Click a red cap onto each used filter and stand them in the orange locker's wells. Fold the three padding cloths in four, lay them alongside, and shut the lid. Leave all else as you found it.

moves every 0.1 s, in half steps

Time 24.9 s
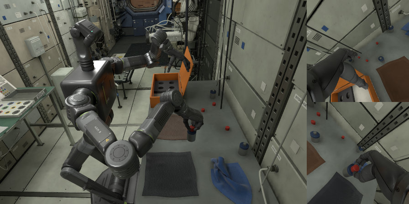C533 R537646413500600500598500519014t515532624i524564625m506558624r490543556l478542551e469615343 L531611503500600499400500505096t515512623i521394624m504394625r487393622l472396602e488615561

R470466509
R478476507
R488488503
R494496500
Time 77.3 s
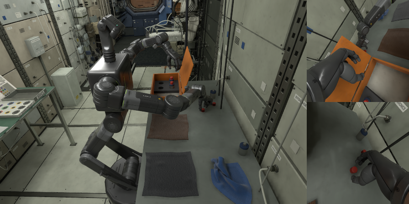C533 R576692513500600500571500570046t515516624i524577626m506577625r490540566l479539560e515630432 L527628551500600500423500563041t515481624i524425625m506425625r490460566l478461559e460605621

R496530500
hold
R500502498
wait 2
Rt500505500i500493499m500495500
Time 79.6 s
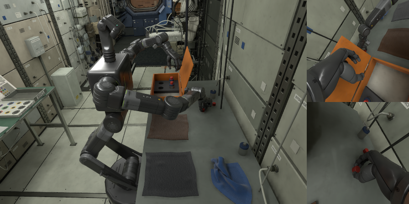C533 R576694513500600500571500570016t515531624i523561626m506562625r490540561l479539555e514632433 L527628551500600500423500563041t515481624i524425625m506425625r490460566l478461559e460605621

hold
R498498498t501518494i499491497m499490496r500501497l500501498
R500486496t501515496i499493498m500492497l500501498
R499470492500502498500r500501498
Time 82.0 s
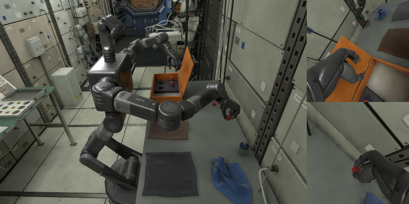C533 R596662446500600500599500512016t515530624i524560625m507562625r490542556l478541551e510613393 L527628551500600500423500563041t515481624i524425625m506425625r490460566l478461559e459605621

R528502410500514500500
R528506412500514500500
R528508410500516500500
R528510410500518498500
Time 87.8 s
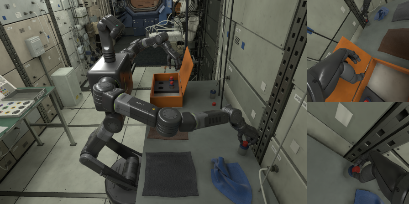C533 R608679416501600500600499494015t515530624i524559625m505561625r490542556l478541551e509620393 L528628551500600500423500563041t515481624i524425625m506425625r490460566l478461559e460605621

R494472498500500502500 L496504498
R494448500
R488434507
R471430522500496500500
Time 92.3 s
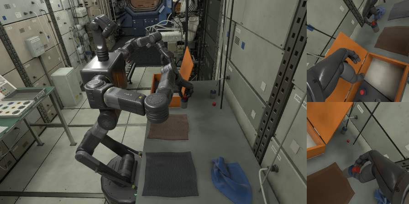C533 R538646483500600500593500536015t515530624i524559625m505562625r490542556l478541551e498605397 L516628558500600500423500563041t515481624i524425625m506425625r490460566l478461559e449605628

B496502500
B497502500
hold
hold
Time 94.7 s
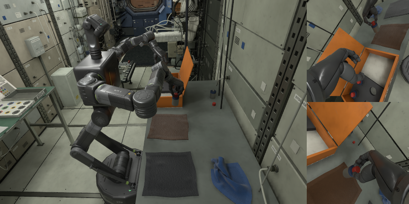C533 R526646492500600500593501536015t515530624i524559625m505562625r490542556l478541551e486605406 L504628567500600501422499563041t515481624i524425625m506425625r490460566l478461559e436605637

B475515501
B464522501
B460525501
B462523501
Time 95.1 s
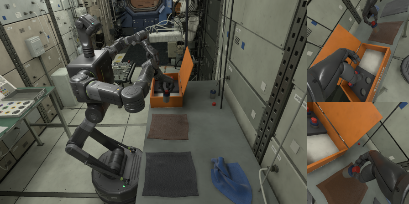C533 R510645503500600500593500537015t515530624i524559625m505562625r490542556l478541551e473605415 L488628578500600500422500563041t515481624i524425625m506425625r490460566l478461559e422605646

B474514501
B488506501
B498505500
R509506489502500502500 B501511499
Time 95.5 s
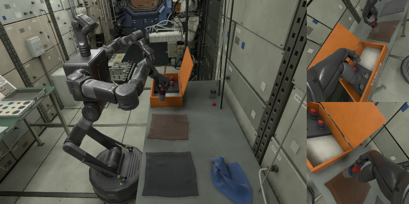C533 R506646507500600500593500537015t515530624i524559625m505562625r490542556l478541551e466605419 L484628582500600500422500563041t515481624i524425625m506425625r490460566l478461559e416605651

B500519499
B497528500
B496535501
B495541501
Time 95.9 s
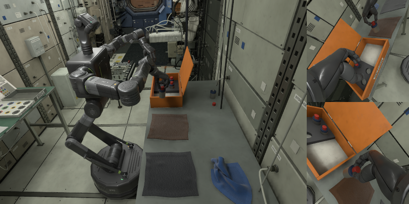C533 R506646520499600500593500537015t515530624i524559625m505562625r490542556l478541551e466605431 L483627595500600501422499563041t515481624i524425625m506425625r490460566l478461559e415605663

B495546501
B495551500
B494555500
B494558501
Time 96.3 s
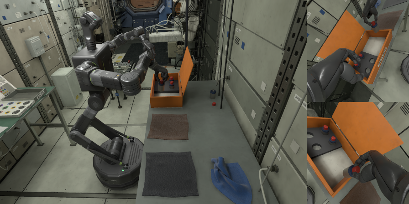C533 R505646543499600500593501537015t515530624i524559625m505562625r490542556l478541551e465605453 L483627618500600500422500563041t515481624i524425625m506425625r490460566l478461559e414605684

B494560501
B494561501
B493560500
B494558500
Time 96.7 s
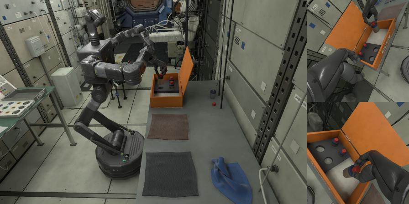C533 R504646570499600500593501537015t515530624i524559625m505562625r490542556l478541551e464605480 L481628645500600500422500562041t515481624i524425625m506425625r490460566l478461559e413605711

B494556501
B494551501
B495546500
B496540500
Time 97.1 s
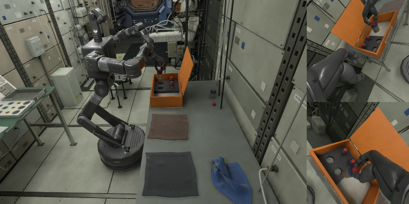C533 R503646592499600500593501537015t515530624i524559625m505562625r490542556l478541551e463605502 L480628667500600500422500562041t515481624i524425625m506425625r490460566l478461559e412605734

B497533501
B497527500
B498519500
B499511500
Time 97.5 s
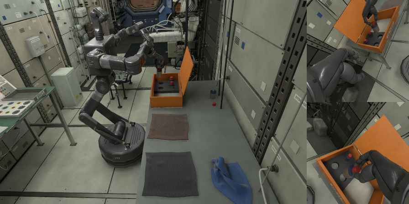C533 R502646603499600500593501537015t515530624i524559625m505562625r490542556l478541551e462605514 L479628677500600500422500562041t515481624i524425625m506425625r490460566l478461559e411605746

hold
hold
hold
hold
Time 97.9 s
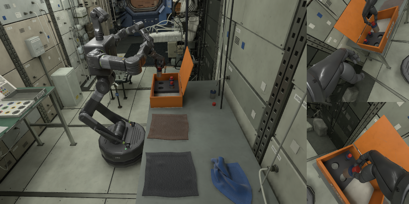C533 R502646602499600500593501537015t515530624i524559625m505562625r490542556l478541551e463605515 L479628677500600501422500562041t515481624i524425625m506425625r490460566l478461559e411605747

hold
R498500502
hold
Ri498489496
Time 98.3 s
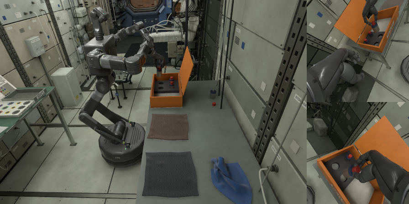C533 R502646603499600500593501537015t515530624i524559625m505562625r490542556l478541551e463605516 L479628678500600500422500562041t515481624i524425625m506425625r490460566l478461559e411605747

hold
hold
hold
R501504510
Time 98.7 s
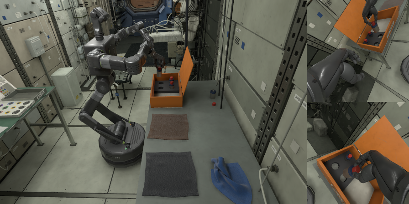C533 R502646603499600500593501537015t515530624i524559625m505562625r490542556l478541551e463605515 L479628677500600500422500562041t515481624i524425625m506425625r490460566l478461559e411605747

R501508522
R504514536
R505518548500502498500
R507526554
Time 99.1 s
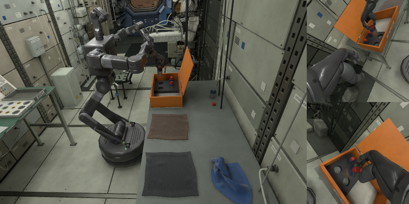C533 R503649611500600500593500537015t515530624i524559625m505562625r490542556l478541551e466606522 L479628677500600500422500562041t515481624i524425625m506425625r490460566l478461559e411605747

R505536554
R504552540
R501564524
R500566508
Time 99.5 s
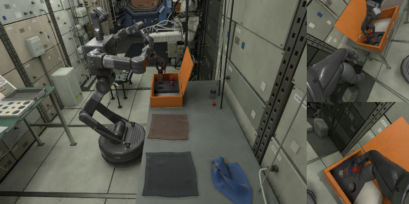C533 R504659618500600500593500537015t515530624i524559625m505562625r490542556l478541551e469611530 L479628678500600500422500562041t515481624i524425625m506425625r490460566l478461559e411605747

R500560500
R498548498
R498536498
hold
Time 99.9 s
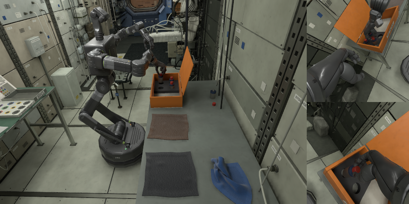C533 R504668618500600500593500537015t515530624i524559625m505562625r490542556l478541551e468616530 L479628677500600500422500562041t515481624i524425625m506425625r490460566l478461559e411605747

R498508498
hold
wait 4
R500502498
R502504498
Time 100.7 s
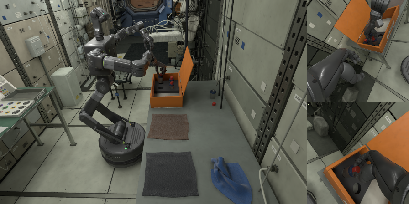C533 R504669618500600500593500537015t515530624i524559625m505562625r490542556l478541551e468617530 L479628677500600500422500562041t515481624i524425625m506425625r490460566l478461559e411605747

R504506498
R504508498
R502508498
R500510498
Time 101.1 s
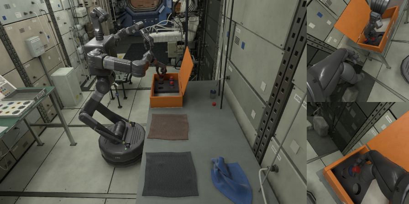C533 R505670618500600500593500537015t515530624i524559625m505562625r490542556l478541551e468617531 L479628677500600500422500562041t515481624i524425625m506425625r490460566l478461559e411605747

R498510500
R498510500
R498510498
R498512498
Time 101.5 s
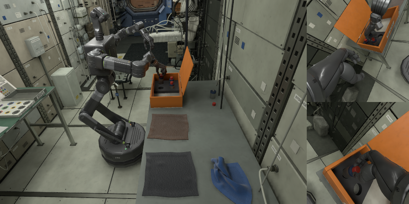C533 R505672619500600500593500537015t515530624i524559625m505562625r490542556l478541551e468618531 L479628677500600500422500562041t515481624i524425625m506425625r490460566l478461559e411605747

R498512498
R500510498
R500510498
R500510498
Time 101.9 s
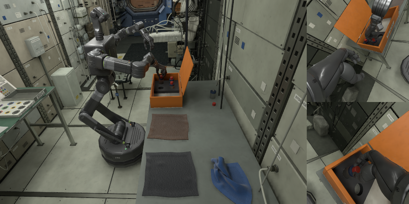C533 R505674618500600500593500537015t515530624i524559625m505562625r490542556l478541551e468620531 L479628677500600500422500562041t515481624i524425625m506425625r490460566l478461559e411605747

R498512498
R498510498t503522493i497488495
R498510498
R498510498
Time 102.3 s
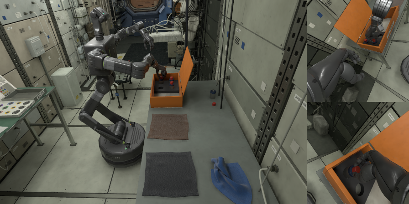C533 R505676618500600500593500537015t515530624i524559625m505561625r490542556l478541551e468621531 L479628677500600500422500562041t515481624i524425625m506425625r490460566l478461559e411605747

R498512498
R498512498
R500512498
R500510498
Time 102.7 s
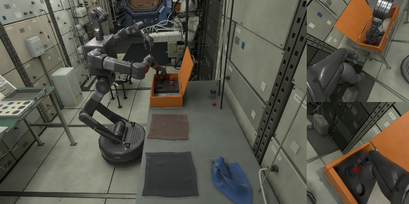C533 R505678619500600500593500537015t515530624i524559625m505561625r490542556l478541551e467622531 L479628677500600500422500562041t515481624i524425625m506425625r490460566l478461559e411605747

R500512498
R498500498
hold
Rt502522492i498490496m501490495
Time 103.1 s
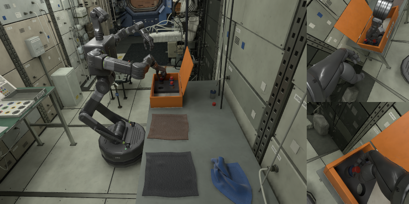C533 R505678619500600500593500537015t515529624i523558625m505561625r490542556l478541551e467622531 L479628677500600500422500562041t515481624i524425625m506425625r490460566l478461559e411605747

hold
hold
hold
hold
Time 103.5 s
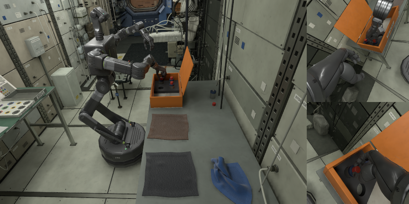C533 R505678619500600500593500537015t515530624i524559625m507561625r490542556l478541551e467622531 L479628677500600500422500562041t515481624i524425625m506425625r490460566l478461559e411605747

R500502498t501511497i499494498m499495498
Rt500500501i500499500m500499500
Rt500499500i500501500m500501500
Rt500499500i500502500m500502500
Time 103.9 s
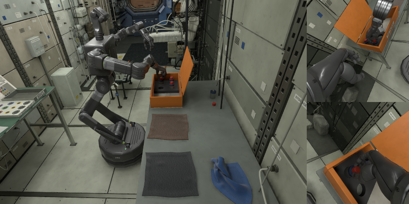C533 R505678619500600500593500537019t515527625i524559625m507562625r490542556l478541551e467622531 L479628677500600500422500562041t515481624i524425625m506425625r490460566l478461559e411605747

Rt500499499i500503500m500503500
Rt500498500i500503500m500503500
Rt500492499i500510500m500508500r500500503l500500502
Rt500490500i500513500m500511500r500499504l500499503
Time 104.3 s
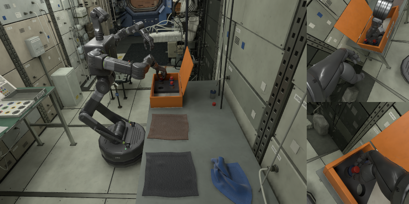C533 R505678619500600500593500537027t515524624i524564625m507567625r490542557l478541551e467622531 L479628677500600500422500562041t515481624i524425625m506425625r490460566l478461559e411605747

Ri500511500r500497504l501498506
Rt500497500m499505500r500498505
Ri500502500r500500504l500500503
Rr500500504l500500502
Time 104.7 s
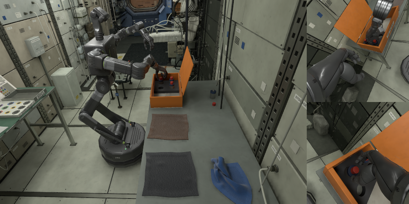C533 R505678619500600500593500537043t515517624i524575625m506576625r490540563l479540557e467622531 L479628677500600500422500562041t515481624i524425625m506425625r490460566l478461559e411605747

Rr500500502l500500502
Rr500500502
hold
Rr500500501
hold
R498498498
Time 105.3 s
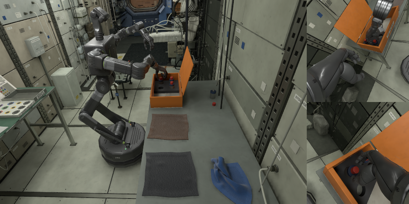C533 R505678619500600500593500537043t515517624i524575625m506576625r490540566l478540559e467622531 L479628677500600500422500562041t515481624i524425625m506425625r490460566l478461559e411605747

R498484498i500501500
R498466498
R500444496
R500428492
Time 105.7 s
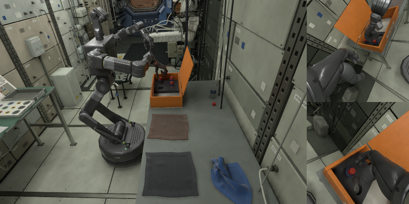C533 R505670618500600500593500537044t515517624i524576625m506576625r490540566l478540559e468618531 L479628677500600500422500562041t515481624i524425625m506425625r490460566l478461559e411605747

R496416472500502500500
R491420448500506500500
R490436422500510500500
R487454407500512502500
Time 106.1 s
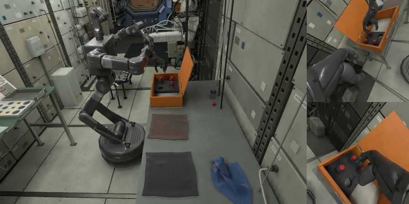C533 R504655607501600500595499532044t515517624i524576625m506576625r490540566l478540559e466609522 L479628677500600500422500562041t515481624i524425625m506425625r490460566l478461559e411605747

R486466399500514502500
R486470399500514500500
R486472399500514500500
R486474397500512500500
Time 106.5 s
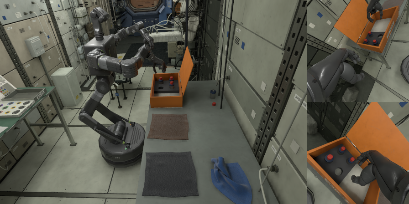C533 R501649587501600500597499523044t515517624i524576625m506576625r490540566l478540559e457606506 L479628677500600500422500562041t515481624i524425625m506425625r490460566l478461559e411605747

R482480395500512502500
R478486395500512502500
R474494393498512502500
R472500395498512500500
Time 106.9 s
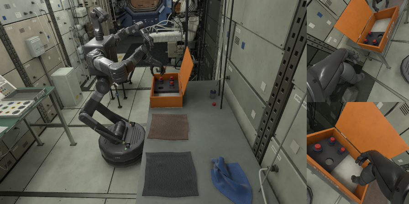C533 R497645567500600500599500515044t515517624i524576625m506576625r490540566l478540559e443604491 L479627677500600500422500562041t515481624i524425625m506425625r490460566l478461559e411605747

R472502393500512500500
R470508396500510500500
R470508396500510500500
R470508396500512500500
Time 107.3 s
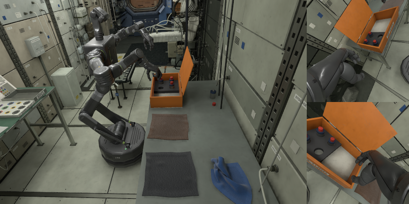C533 R491645546501600500600499508044t515517624i524576625m506576625r490540566l478540559e424605480 L479627677500600500422500562041t515481624i524425625m506425625r490460566l478461559e411605747

R472506395500512500500
R472508395500510502500
R472508395498510502500
R472508397500510500500
